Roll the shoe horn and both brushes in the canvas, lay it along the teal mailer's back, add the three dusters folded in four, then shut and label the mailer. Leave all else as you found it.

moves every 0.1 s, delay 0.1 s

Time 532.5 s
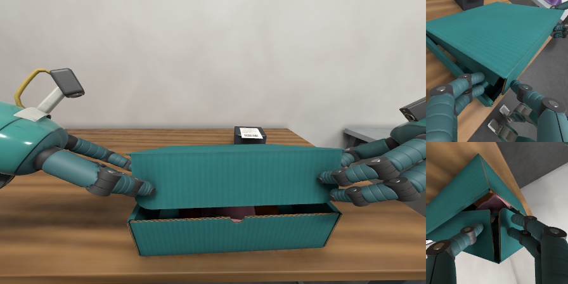C523 R546536291427566521454476415040t500469645i512529646m488524646e634458235 L474534291565568533563476426040t500529646i512472647m488472647e368483243 E500524

Rm500497500
hold
Rt500501500i500501500m500498500 L500500500501500500500t500504500i500498500m500495500
L501501499504500500500t500506499i500497500
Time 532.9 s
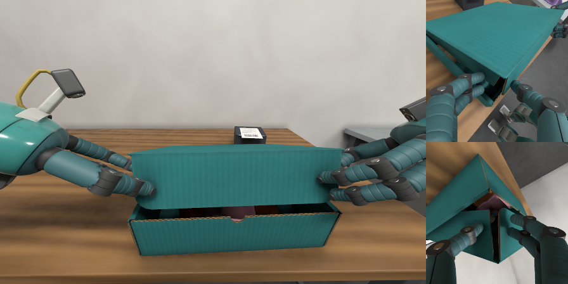C523 R546536291428566521454476415040t500469645i512529646m488523646e634458235 L474534292565568534563476426040t500530646i512473647m488472647e368483243 E500524

Ri500502500 L501503499509501499500i500496499
Rm500499500 L501504499514501498500t500503500i500497500
R499501500t500501500 L501505498517501497500t500500501
Rm500498500 L502505498518502497500
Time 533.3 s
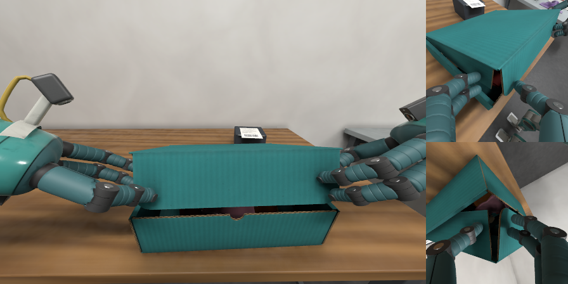C523 R546536291427566521454476415041t500469645i512530646m488523646e634458235 L475536291567559545562490422052t500535645i512465647m488467647e367490237 E500524

Rt500503500i500499500m500497500 L502505498518502497500t500499500e500536472
Ri500498500m500496500 L502503498515501497500i500503499e502537471
L501502499510500498500i500504499e503528478
L501502500505500499500i500505499
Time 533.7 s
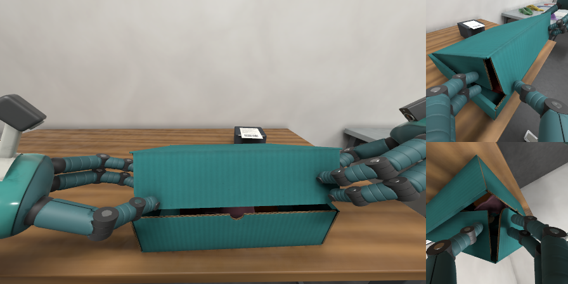C523 R545536290427566521454476415040t500469646i512529646m488523647e634458235 L475537291570545555560504420051t500534645i512464647m488467647e367504226 E500524

Rt500502499i500501500m500498499 Li500505499
Rt500501499 Li500506499
Rm500499500 Li500507499
Li500502500m500504500
Rt500501500 L502500501502499501500t500494499i500505500m500505499e503509496
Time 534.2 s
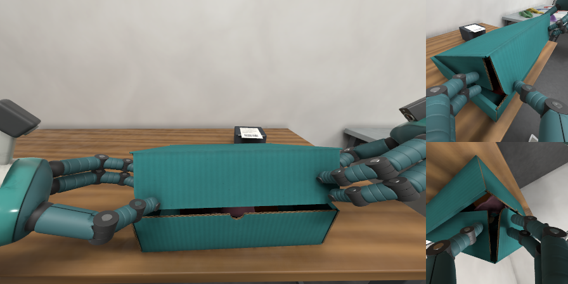C523 R545536290428566521454476415040t500469645i512530646m488523646e634458235 L475537291570544556561505421051t500534645i512464646m488467647e367505225 E500524

Rt500502500i500499500m500497500 L502500501503498501500e506518491
Rt500503500 L502501502504496500500
L502502503505495501500i500505499e512530485
L502501503505495501500e513529484
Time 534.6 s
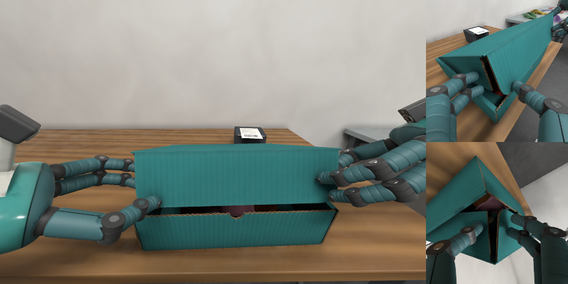C523 R545536291428566521453476415039t500469645i512529646m488522647e634458235 L475538291567541562564509424046t500531645i512464647m488472646e369512221 E500524

L501501502503496501500e513524485
Rt500501500m500506500 Lt500496500i500506500m500502500
Rm500507500
Rm500507500 L501502501500500500500i500507500m500502500
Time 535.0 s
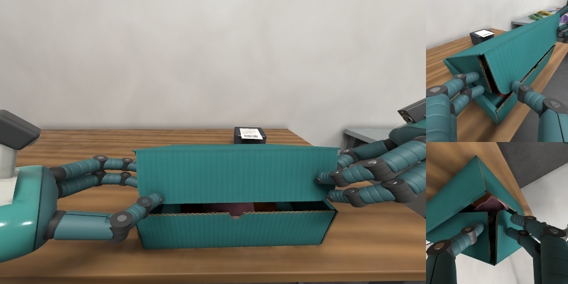C523 R545537291428566521453476415040t500470645i512529646m488524646e634459235 L475538292564539566568513427043t500529645i512464647m488473646e374522215 E500524

Lt500496499m500502500
Rm500502500 Li500508499
hold
R500500500 L500500500500500500500m500501500
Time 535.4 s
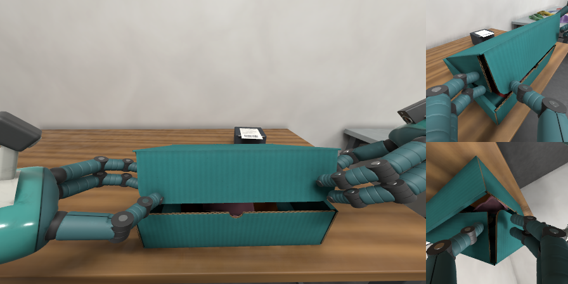C523 R545537291428566521453476415042t500470645i512529646m488528647e634459235 L476538292564539567568513428041t500528645i512465647m488475646e374522215 E500524

hold
Rt500501500 Lt500496500m500501500
Rt500499501i500502500m500503500 Li500507499
R503499499501499500500t500489501i500510500m500511500 L500500500
R508498498502498500500t500478500i500519500m500519500 L500500499t500496499m500501500
